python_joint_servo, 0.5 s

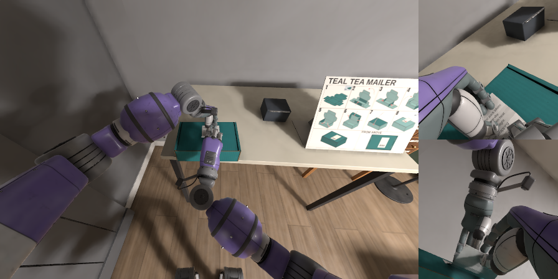R joints 33 7 -52 98 -93 -64 96, 517 -8 116, 91 -13 -40, 38 -17 91, 2, tips 15 39 123, 21 55 124, 4 58 125, -12 53 122. L joints 85 22 -63 87 47 -68 38, 581 -12 93, -12 -12 -99, -93 37 6, 19, tips 14 -30 124, 21 -65 126, 4 -63 125, -12 -65 121. Torso joints 420. Base. Head 0 50. Camera 166 0 517, 64 0 -76, 0 -100 0
right.servo_j([0.580, 0.118, -0.904, 1.705, -1.615, -1.116, 1.672])
right.gripper.move(0.002)
right.move_thumb(0.015, 0.039, 0.123)
right.move_index(0.021, 0.055, 0.124)
right.move_middle(0.004, 0.058, 0.125)
right.move_ring(-0.012, 0.053, 0.122)
left.servo_j([1.479, 0.381, -1.107, 1.512, 0.816, -1.183, 0.664])
left.gripper.move(0.019)
left.move_thumb(0.014, -0.030, 0.124)
left.move_index(0.021, -0.065, 0.126)
left.move_middle(0.004, -0.063, 0.125)
left.move_ring(-0.012, -0.065, 0.121)
torso.move(0.420)
base.move(0.000, 0.000, 0.000)
head.move(-0.001, 0.872)

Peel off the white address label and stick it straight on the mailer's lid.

right.servo_j([0.582, 0.117, -0.903, 1.703, -1.613, -1.115, 1.672])
right.gripper.move(0.011)
right.move_thumb(0.015, 0.034, 0.123)
right.move_index(0.022, 0.058, 0.124)
right.move_middle(0.004, 0.061, 0.125)
right.move_ring(-0.012, 0.057, 0.122)
left.servo_j([1.472, 0.378, -1.110, 1.495, 0.825, -1.177, 0.656])
left.gripper.move(0.024)
left.move_thumb(0.015, -0.030, 0.124)
left.move_index(0.021, -0.064, 0.125)
left.move_middle(0.004, -0.073, 0.129)
left.move_ring(-0.013, -0.068, 0.123)
